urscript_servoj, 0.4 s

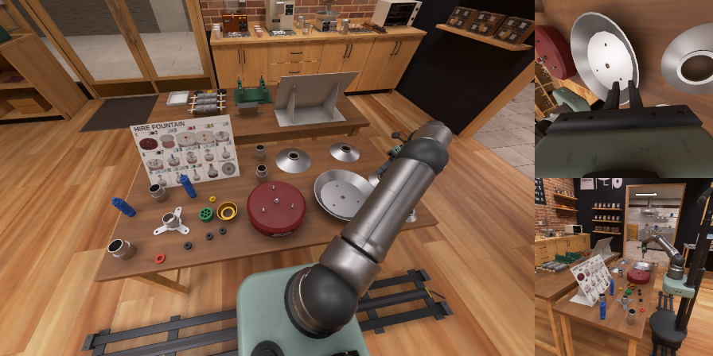R joints 52 61 -2 50 16 100 -64, 440 -434 121, -10 55 -83, 12 -82 -56, 15. Torso joints 443. Base. Camera 8 138 709, 63 -10 -77, -16 -99 0
servoj([0.9049, 1.0676, -0.0406, 0.8812, 0.2862, 1.7385, -1.1153])
rq_move(220)
set_torso([0.443])
set_base([0.000, 0.000, 0.0000])

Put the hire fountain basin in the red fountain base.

servoj([0.9493, 1.2630, -0.0154, 0.6244, 0.3033, 1.8811, -1.1337])
rq_move(232)
